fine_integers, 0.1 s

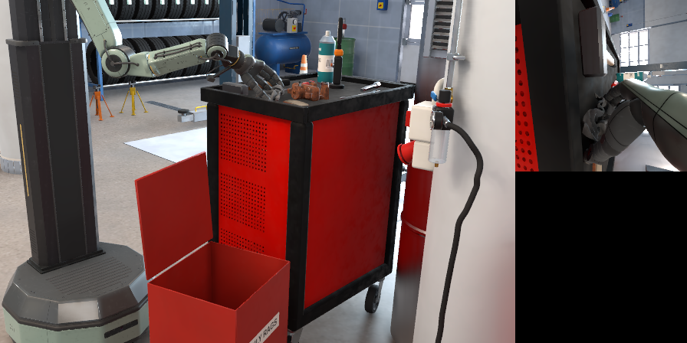R 537 491 972, 58 40 -71, -51 86 6, 99, tips 17 -4 148, 27 115 150, 5 112 150, -16 109 145. Camera 1932 -910 1322, -68 66 -31, 69 72 2
53686,49144,97180,-6015,23058,3294,9906,1683,-446,14833,2687,11531,14990,483,11210,14978,-1599,10921,14532

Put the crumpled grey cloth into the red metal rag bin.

53714,49153,97061,-6000,23088,3352,5984,2032,2800,14894,2690,9766,15095,544,10397,14929,-1604,10879,14535
